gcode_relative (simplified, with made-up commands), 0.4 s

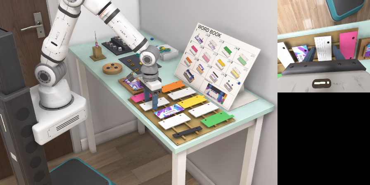R 267 -415 23, 0 0 -100, 35 94 0, 60. Base. Camera -641 -1230 810, 61 60 -51, 68 -73 -4

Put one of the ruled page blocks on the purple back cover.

G91 G1 X0.0 Y0.0 Z-1.1 A0.0 B0.0 C0.0 S57.1
